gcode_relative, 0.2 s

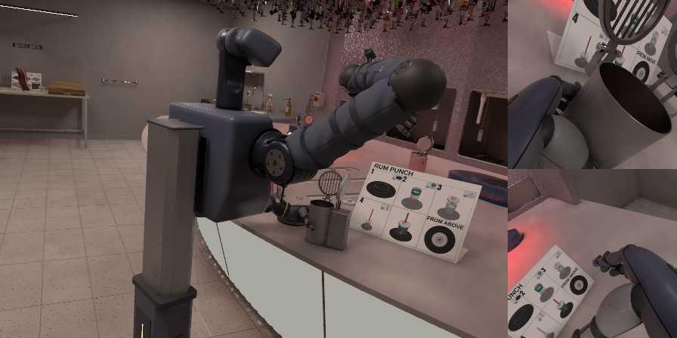R 447 -236 488, 71 43 -56, 48 -87 -7, 96, tips 15 -12 123, 21 106 124, 4 106 125, -13 107 122, -28 104 102. L 536 8 66, 15 -93 -32, -99 -16 0, 91, tips 15 20 118, 21 -84 125, 4 -87 126, -12 -87 122, -28 -85 109. Base. Camera -617 -853 584, 66 72 -23, 75 -65 10

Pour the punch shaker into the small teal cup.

T2 G91 G1 X0.0 Y0.0 Z0.0 A0.0 B0.0 C0.0 S64.0
T2 M100 (thumb) 0.3 -31.3 3.6
T2 M100 (index) 0.0 17.0 -3.0
T2 M100 (middle) 0.0 8.9 -1.4
T2 M100 (ring) -0.1 -0.6 0.1
T2 M100 (little) -0.2 2.1 0.5
